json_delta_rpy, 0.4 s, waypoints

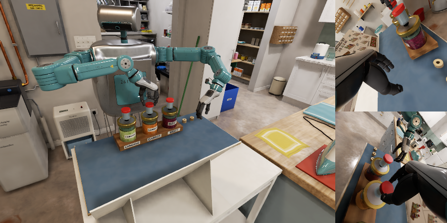R 406 -10 1106, 0 0 -100, 39 92 0, 23, tips 15 20 124, 15 71 125, 6 45 64. L 503 261 1024, 0 -1 -100, -27 96 -1, 52, tips 15 -13 125, 22 -80 125, 4 -80 126. Base. Camera 1086 -331 1480, -74 46 -49, 51 86 4

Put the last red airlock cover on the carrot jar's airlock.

{"right": {"position": {"x": 0.0, "y": 0.0, "z": 6.9}, "grip": 0.28, "thumb": {"thumb_x": -0.3, "thumb_y": -3.5, "thumb_z": 0.2}, "index": {"index_x": -0.1, "index_y": 3.0, "index_z": 0.2}, "middle": {"middle_x": 0.0, "middle_y": 0.0, "middle_z": -0.1}}, "left": {"position": {"x": 0.0, "y": 0.0, "z": 0.3}, "thumb": {"thumb_x": 0.1, "thumb_y": -0.4, "thumb_z": 0.0}, "index": {"index_x": -0.1, "index_y": 0.6, "index_z": 0.0}, "middle": {"middle_x": 0.1, "middle_y": 0.4, "middle_z": -0.1}}}
